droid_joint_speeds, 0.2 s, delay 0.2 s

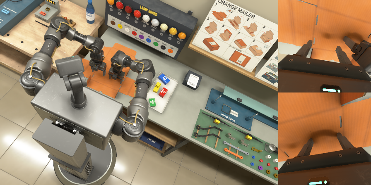R joints 86 -7 -119 73 -61 5 -10, 517 4 15, 0 0 -100, 2 -100 0, 80. L joints 90 20 -111 101 -65 -4 -9, 489 135 63, 0 -7 -100, 2 -100 7, 80. Torso joints 762. Base. Camera -244 -242 1369, 48 3 -88, 38 -91 18

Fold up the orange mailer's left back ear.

[0.00, 0.00, 0.00, 0.00, 0.00, 0.00, 0.00, 0.27, 0.00, -0.03, -0.13, -0.91, 0.08, 0.40, -0.79, 0.27, 0.000, 0.000, 0.000, 0.00]
